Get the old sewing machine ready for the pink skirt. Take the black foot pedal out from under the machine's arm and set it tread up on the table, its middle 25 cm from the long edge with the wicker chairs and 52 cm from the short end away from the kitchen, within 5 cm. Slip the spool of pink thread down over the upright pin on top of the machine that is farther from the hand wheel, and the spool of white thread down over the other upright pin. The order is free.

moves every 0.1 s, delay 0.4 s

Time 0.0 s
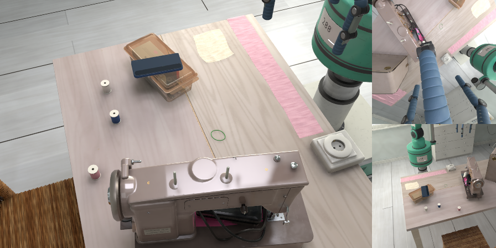C554 R549598369500600500468500595128e624501470

hold
R497503503
R492507506500500500494
R484515513
R476522519500500500489
R470528524
R467530526500500500495
R467531527
R467531527500500501495
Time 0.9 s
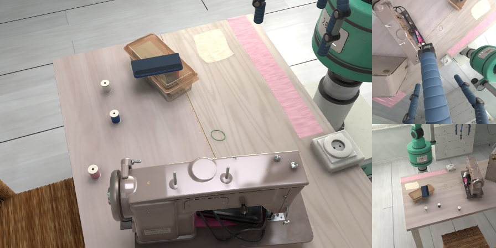C554 R543604374500600500468500595117e621502470

R466531527
R466532528500500501495
R466533528
R467532527501500501495
R467531527
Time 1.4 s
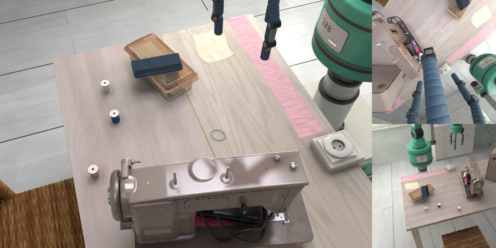C554 R525620388501600499468501595106e613505471

R466532527501500501495
R466531527
R466531527500500501495
R466532527
R466532527500500501495
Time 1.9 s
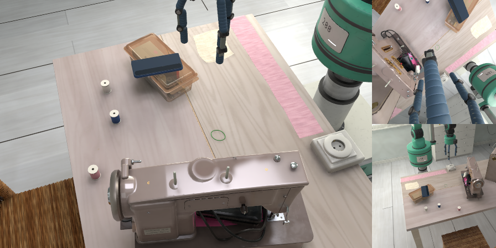C554 R507638403501600500467500595090e601510470

R466531527
R466532527500500502495
R466532527
R466531527501500501495
R466532527
